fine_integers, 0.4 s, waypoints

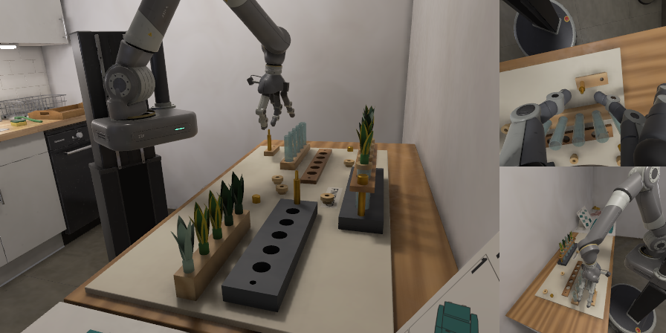R 193 449 140, -13 -4 -99, -28 96 0, 41, tips 0 -33 176, 30 125 157, 0 31 178, -30 125 157. Camera 1143 -422 380, -74 60 -30, 64 77 -5
19295,44862,13962,4205,-29748,317,4111,0,-3318,17554,3034,12506,15661,0,3123,17837,-3034,12479,15689

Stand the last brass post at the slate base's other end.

19349,44842,10992,4207,-29748,311,2881,0,-2645,17590,3034,12510,15640,0,2338,17838,-3034,12415,15733
